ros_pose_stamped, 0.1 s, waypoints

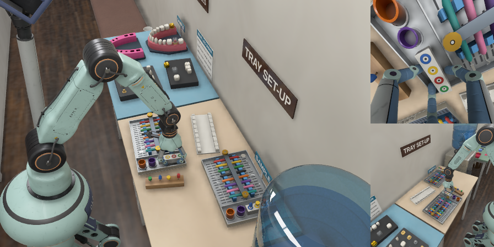R 400 109 29, 0 1 -100, 85 53 1, 47, tips 0 -29 146, 26 23 146, -27 15 146. Base. Camera 319 -925 1168, 10 73 -67, 99 -15 -2
pose: {position: {x: 0.3996, y: 0.1094, z: 0.0286}, orientation: {x: -0.484, y: -0.875, z: -0.006, w: 0.001}}
gripper: {position: 0.0469}
thumb: {thumb_x: 0.0000, thumb_y: -0.0288, thumb_z: 0.1462}
index: {index_x: 0.0259, index_y: 0.0226, index_z: 0.1463}
middle: {middle_x: -0.0273, middle_y: 0.0150, middle_z: 0.1465}
base: {forward: 0.0000, left: 0.0000, turn_left: 0.000}

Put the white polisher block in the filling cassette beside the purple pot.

pose: {position: {x: 0.3993, y: 0.1089, z: 0.0306}, orientation: {x: -0.484, y: -0.875, z: -0.006, w: 0.001}}
gripper: {position: 0.0470}
thumb: {thumb_x: 0.0000, thumb_y: -0.0286, thumb_z: 0.1461}
index: {index_x: 0.0290, index_y: 0.0176, index_z: 0.1463}
middle: {middle_x: -0.0271, middle_y: 0.0148, middle_z: 0.1460}
base: {forward: -0.0004, left: 0.0000, turn_left: 0.000}
